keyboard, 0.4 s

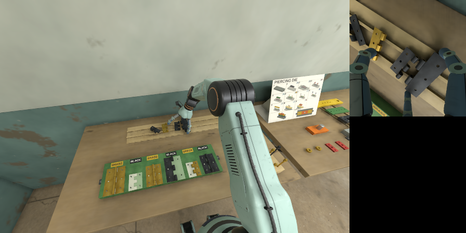R 36 652 562, -32 95 -7, 93 32 19, 142, tips 0 -80 146, 69 40 146, -70 40 146. Base. Head -12 46. Camera 1538, 0 72 70, 100 0 0

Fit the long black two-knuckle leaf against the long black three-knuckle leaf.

> a1 f1 x16 thumb 0 -4 0 index -2 -2 1 middle 3 -2 1
